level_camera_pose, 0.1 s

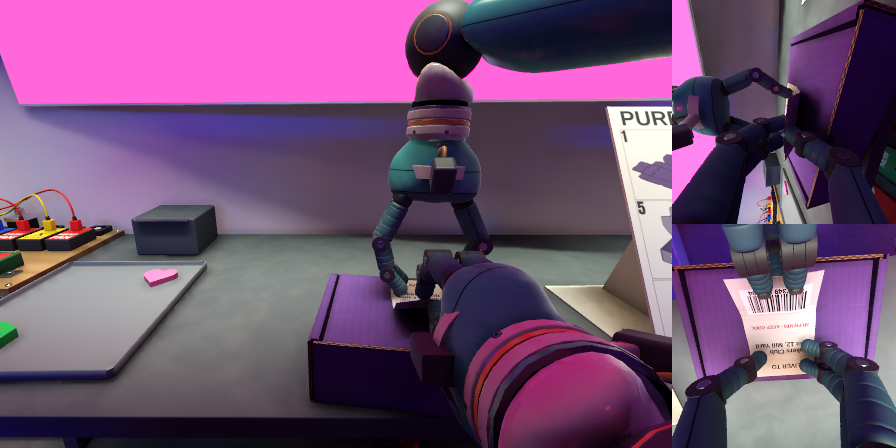R 97 163 325, -2 100 -9, -99 -1 13, 36, tips 0 -27 145, 12 27 147, -12 24 145. L 87 144 247, 5 28 96, -1 96 -28, 0, tips 0 9 145, 12 -6 147, -12 -7 147. Base. Head 0 17. Camera 247, 0 29 96, 100 0 0
R524541331498600491401499513036t500500500i500500500m500500500 L522536312505528596499596472000t500500500i500500500m500500500 B500500500 E500500

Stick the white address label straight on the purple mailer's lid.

R525543331498599490401500514039m500505503 L522536312505528596499596472004t500504500i500497500m500497500
